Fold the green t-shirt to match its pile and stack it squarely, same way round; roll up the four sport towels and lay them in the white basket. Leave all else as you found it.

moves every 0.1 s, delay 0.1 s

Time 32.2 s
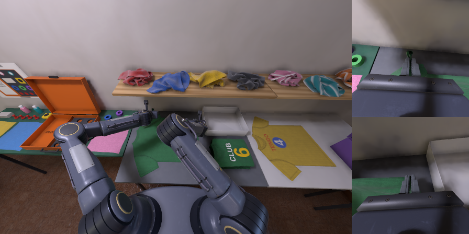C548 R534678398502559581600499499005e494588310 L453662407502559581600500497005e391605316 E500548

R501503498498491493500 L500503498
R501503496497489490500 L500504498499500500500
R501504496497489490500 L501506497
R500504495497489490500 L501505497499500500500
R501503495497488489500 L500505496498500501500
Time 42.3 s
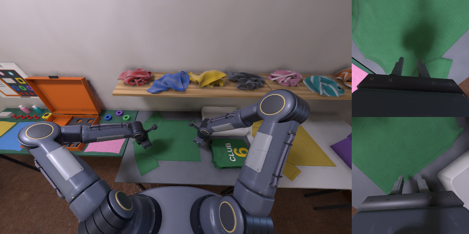C548 R534681353495598519550486585036e572561309 L451680346507598518544513411036e385588303 E500548

R502502489494485497500 L500502476495515503500e498502498
R502502490494485497500 L500502477494515504500e499501500
R502502491495485497500 L499503480495515504500
R502502491495485497500 L499504481495515503500
R501503493495485497500 L499504482495515504500
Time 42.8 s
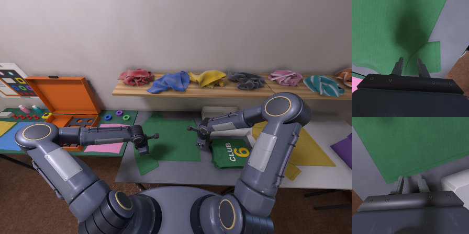C548 R535682348496600507523494597036e577565310 L451682334504600507516506402036e384588302 E500548

R501503495495485497500 L499504484495515504500
R502503497496488497500 L500503488495512503500
R502502497497492498500 L500502492497508502500
R501501498498495499500 L500501496498505501500
hold
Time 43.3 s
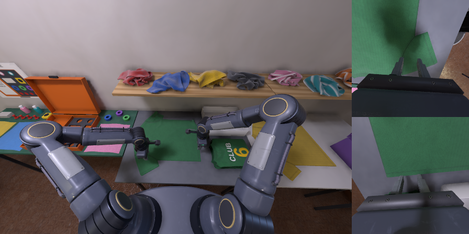C548 R535684346500600500504500600036e577568312 L450683329500600500497500400036e385589304 E500548

hold
B499500500
R500499499 B490500500
B476500500
B463500500
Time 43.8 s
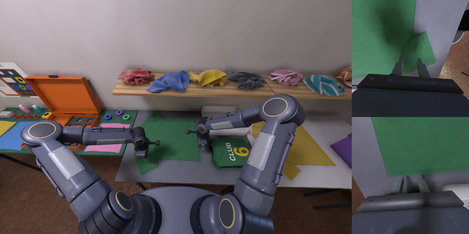C548 R535684345500600499504501600036e577568310 L450684328500600499497499400036e385589302 E500548

B460500500
B467500500
B484500500
hold
hold
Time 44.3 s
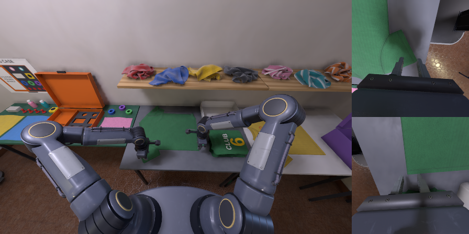C548 R535684347500600500504500600036e577568313 L450683329500600499497499400036e386589305 E500548

hold
hold
hold
hold
hold
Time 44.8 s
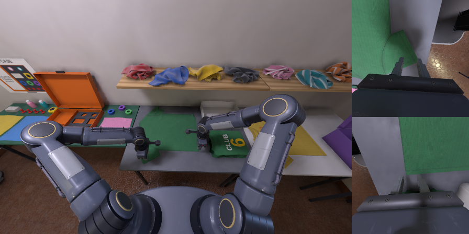C548 R535684346500600500504500600036e577568312 L450683329500600499497499400036e385589304 E500548

R499506499 L500507498
R498513499 L499514497
R497516500 L498516498
R497516500 L498516498501500500500
R498515499 L499516497
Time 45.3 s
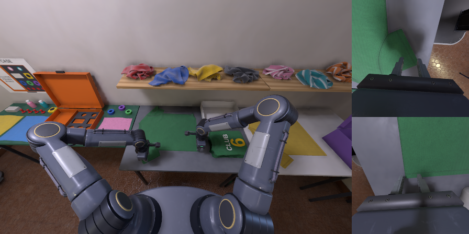C548 R534690346500600500504500600036e575572316 L450690328500600500497500400036e385593306 E500548

R498514499 L499515497
R499509499 L500509499
hold
L500500499
hold
hold
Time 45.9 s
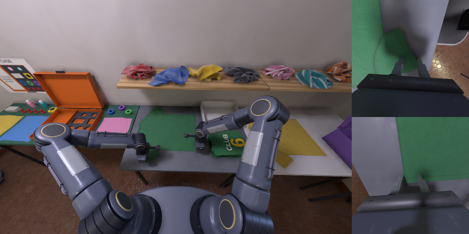C548 R534695346500600500504500600036e574574318 L449695328500600500497500400036e385596307 E500548

R500500499 L500500499
R500501499 L500501499
R500502499 L500502499
R500502500 L501502499
R501502500 L501501499
R501502499 L500501500
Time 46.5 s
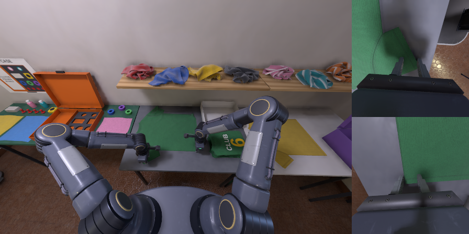C548 R533696346500600500504500600036e574575319 L449696328500600500497500400036e385596308 E500548

L500501500
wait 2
R500501499500500500495 L500501499500500500496
hold
R500501499
R501502499
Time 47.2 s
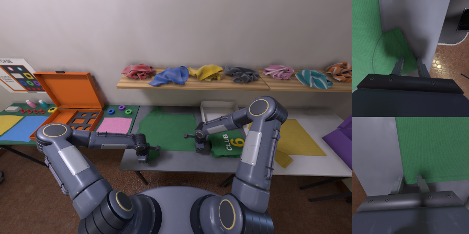C548 R534696346500600500504500600036e574575319 L449696328500600500497500400035e385597308 E500548

L500502499500500500497
hold
R500502499499500500496 L500501499500500500497
hold
R500502498500500500497 L500502499
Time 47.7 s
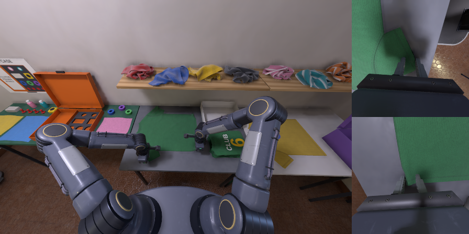C548 R534696347500600500504500600028e573575320 L449696328500600500496500400027e385597308 E500548

hold
R501502498499500500497 L500502499500500500496
hold
L500501499500500500497
hold
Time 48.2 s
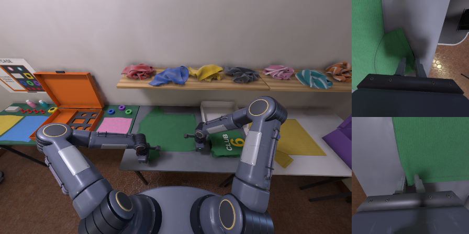C548 R534696347500600500503500600022e573575320 L449696328500600500496500400021e386597308 E500548

R501502498499500500496 L500502499500500500497
hold
R500502497500500500497
L500501499
R500502498499500500497 L500501499500500500495
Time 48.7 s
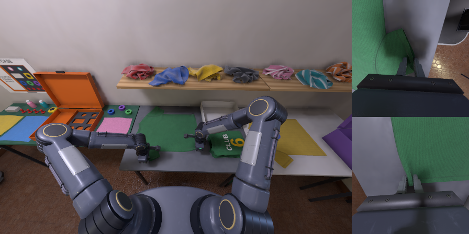C548 R533696347500600501503499600016e573575319 L449696328500600500497500400019e385597308 E500548

hold
R501502498 L500502499
hold
R501502498500500500496 L500502499500500500496
hold
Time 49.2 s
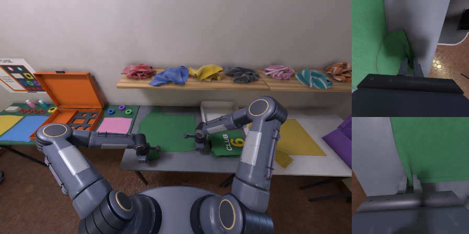C548 R534696347500600501503499600010e573575319 L449696328500600500496500400011e386597308 E500548

L500501499500500500497
hold
R500502498499500500497 L500502499500500500497
hold
L500502499500500500504
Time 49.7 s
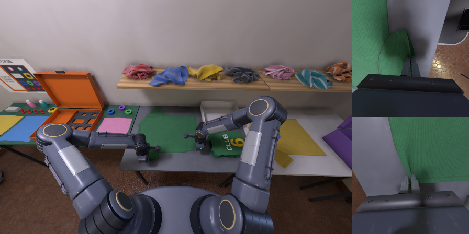C548 R534696347500600501503499600006e573575319 L449696328500600500496500400003e386597308 E500548

hold
L500502499500500500495
hold
hold
hold
L500501499
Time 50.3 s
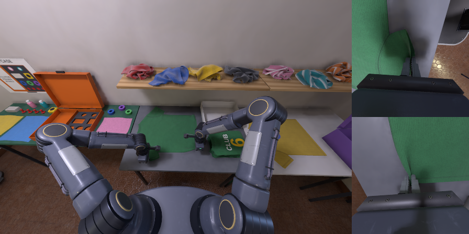C548 R533696347500600500503500600006e573575320 L449696328500600500496500400003e386597308 E500548

hold
L500502499
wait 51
R501500494 L500499495
R501497490 L500496491
R500494486 L500492487
R500492483500501500500 L500488485
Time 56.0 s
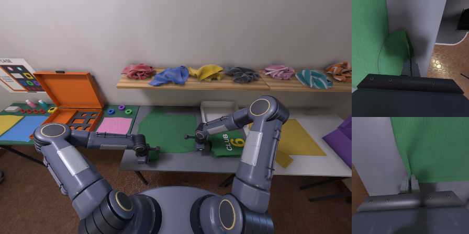C548 R534695343500600500503500600005e573573318 L449694325500600500496500400003e385594307 E500548

R500492481 L500488483
R500493481500500500495 L500490482
R500495481 L500491482
R500496481 L500491483e496494492
R500497480 L500492482
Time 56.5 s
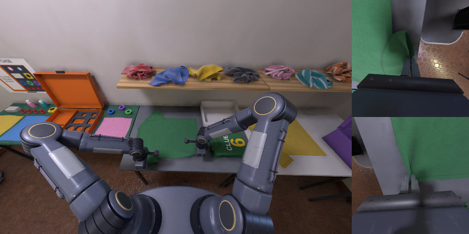C548 R534692333500600500504500600005e572567314 L449689316500600500496500400003e384589302 E500548

R499497480 L499493481
R499497480 L499493482
R500497479 L500494481
R500498479 L500495481
R500499479 L499495481
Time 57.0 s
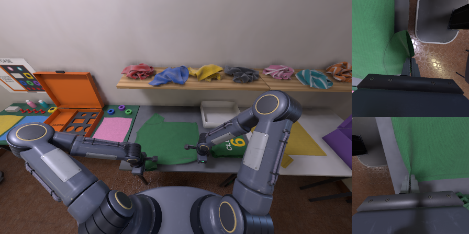C548 R533690324500600500504500600003e570564312 L449685307500600500496500400003e383585299 E500548

R500499483 L499496485
R500500487 L500498489
R500500493 L500499494
hold
hold
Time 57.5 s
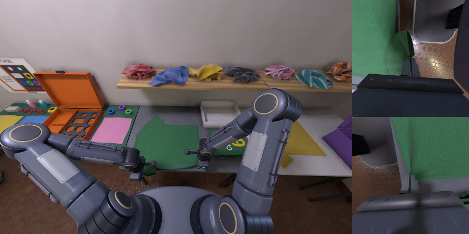C548 R533690317500600500504500600003e567561311 L448684301500600500496500400003e383582297 E500548

L501500499
hold
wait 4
R501500500
hold
hold
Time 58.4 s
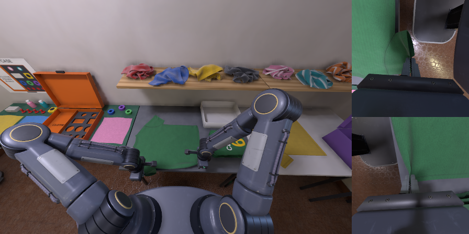C548 R533690318500600500504500600003e568561311 L448684301500600500496500400003e383583297 E500548

R500500499
hold
R500499500499500500500 L500498501e498501499
R501498501498500500500 L500494504499500500500e499498497
R502497503496500500500 L500490508497500500500
R501495505494501501500 L501487512496500500500
R501494506494501501500 L501485515496500500500
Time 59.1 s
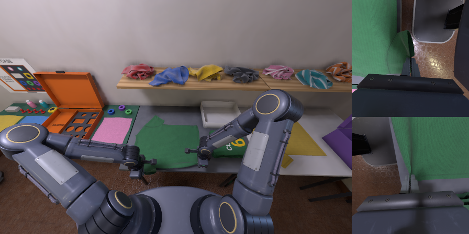C548 R533690319500600497504503600003e570562311 L448682303500600498496498400003e383581296 E500548

R501494506494500500500 L501485516496501500500
R501495505493500500500 L501486516496501500500
R501496506493500500500 L501488516496500500500
R502497506493500501500 L501490517496500501500
R501498506493501501500 L501492517495501501500
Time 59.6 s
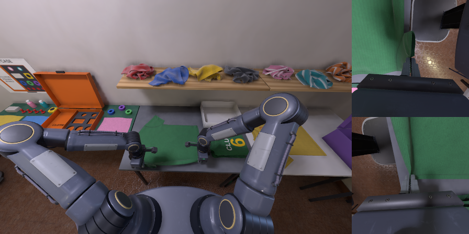C548 R534687322499599483504517598003e577567312 L449674313500599489496489401003e385578296 E500548

R502498506492501500500 L501492518495501500500e502509510
R501498506493500500500 L500493518496500500500e501509509
R501499506493500500500 L500493519496500500500
R501499507493500500500 L501494520495500500500
R501498507492500501500 L501495520495500501500
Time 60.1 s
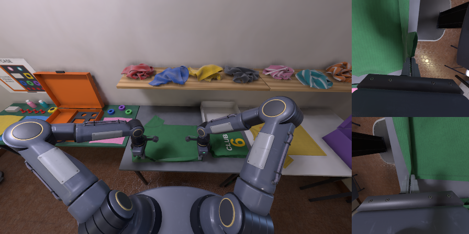C548 R534686326498596471505529595003e579572314 L449671323499598481495481402003e386581300 E500548

R502498507492500501500 L501495520495500501500
R502499506493500500500 L501496519496500500500
R501499506493500500500 L501498519496500500500
R500499505493500500500 L500500519495500501500
R500500505493500500500 L500503518495500501500e508516516
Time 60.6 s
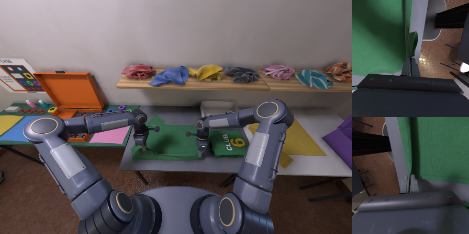C548 R535686330497590456505544590003e580579319 L449669335499596471495471404003e391587309 E500548

R500501504493500500500 L501506517496500500500
R500502504493500501500 L501509517496500500500
R501502505494500501500 L501511517495500500500
R501503505494500500500 L501513516495500500500
R500504504494500500500 L501513516496500501500
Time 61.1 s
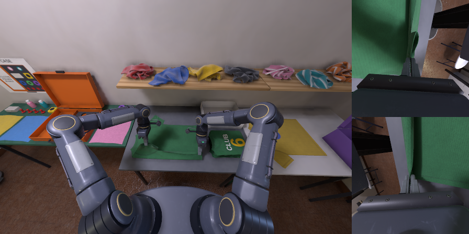C548 R535686333496584445504555584003e578586323 L450673345499592462495462408003e396595317 E500548

R500504504493500500500 L501514516496500501500
R501503504493500500500 L501513516496500500500
R500503504495500500500 L501512516496500500500
R500503504495500500500 L501512516496500500500
R500503504495500500500 L502512516496500500500
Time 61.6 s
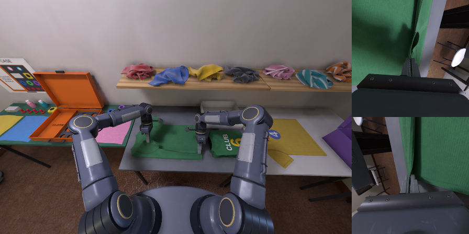C548 R535688336496577436504564577003e575594327 L450681354498589454496454411003e404604325 E500548

R500503505495500500500 L501512515497500501500
R500504505495500500500 L501512515497500501500
R500504503495500500500 L501511513497500500500
R500502502496500500500 L501509510497500500500
R500501501 L501505505
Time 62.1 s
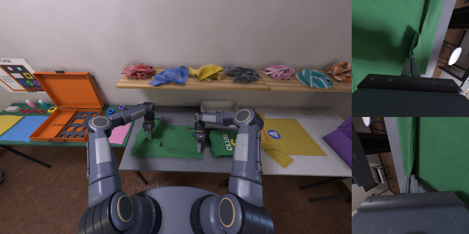C548 R535690338496571429504571571003e573600329 L451687361498586449496448414003e411611329 E500548

R500500500 L500501501
Le500506501
hold
hold
L500500499
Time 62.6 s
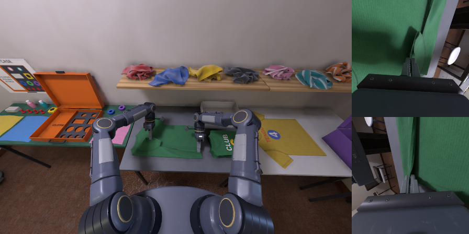C548 R535692339496570428504572569003e572602330 L451689363497585447496447415003e413615330 E500548

hold
hold
hold
R500498499
hold
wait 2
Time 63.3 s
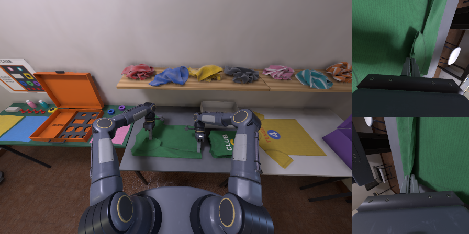C548 R535691339496570428504572569003e572601330 L451689363498585448496447415003e413615330 E500548

R500500501 L500500502
R500500503 L500501505
R500500504 L501502506
R500500505500499500500 L501502505
R501500504 L501502505
R501500504500500500514 L500502504499500500515
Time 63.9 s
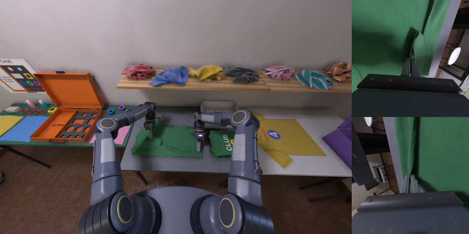C548 R535692341497569428503572569003e571603331 L451690366498585447496447415003e416616332 E500548

L500501502
hold
hold
hold
hold
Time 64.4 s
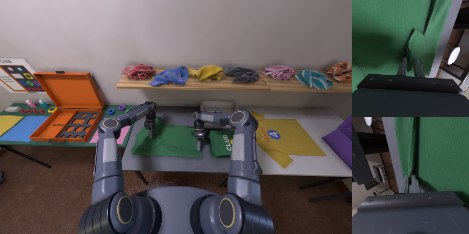C548 R535692342497569428503572569017e571603331 L451691367498584447496446416018e418617332 E500548

R500499500 L500499500
R500499504 L501499504501500500500
R500499509 L501500510
R501500515501500500500 L501500515502501500500
R501500520503500500500 L501500519503500500500
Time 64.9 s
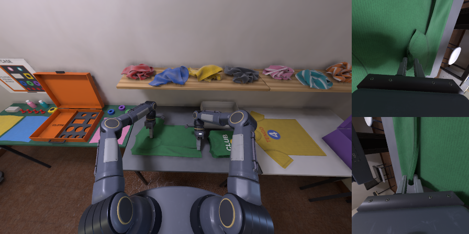C548 R535692345496570428503572569017e569605332 L451691371498585447496447415018e422618333 E500548

R501499521505500500500 L501499520504500500500
R501498521507500500503 L501499519506500500503
R501496522510500499500 L501497518508500499500
R501494522512500499504 L501493517509500499500
R501490521512500500500 L500490516509500500500
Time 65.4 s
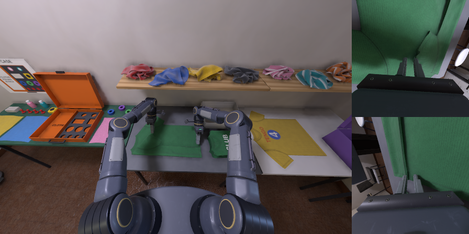C548 R536691356497577436504564577017e566605332 L452691380498589455496455411018e427619335 E500548

R501488519512500500505e503487496 L501489515509500500500
R501489515510500499500e502490497 L501490511508500500500
R500491511507500500500e502493497 L500492507506500500500
R500494505504500500500 L500495503
L500498500
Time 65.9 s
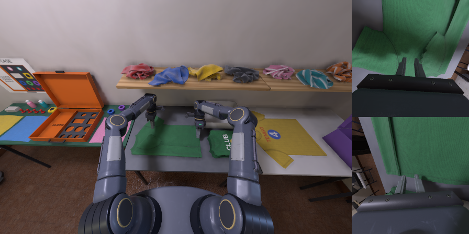C548 R536686366497587452504549587022e567598331 L452685388498595469495468405021e426613334 E500548

R500500499
hold
hold
R500499499
R500500501502500500500 L500500501501500500503
R500501504505500500500 L501501504503500499500
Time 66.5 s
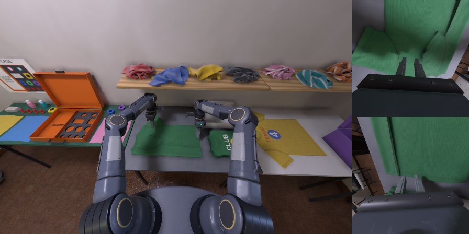C548 R536685366497588453504547588022e567597330 L452685388498595469495469405021e426613334 E500548

R501503508509500500505 L503503509506500499507
R501506511513500499500 L504505514509500500500
R501506514516500499509 L504507516511500500503
R500506515517500499500 L504507517511500500500
R500506516517500499503 L504506517511500499504
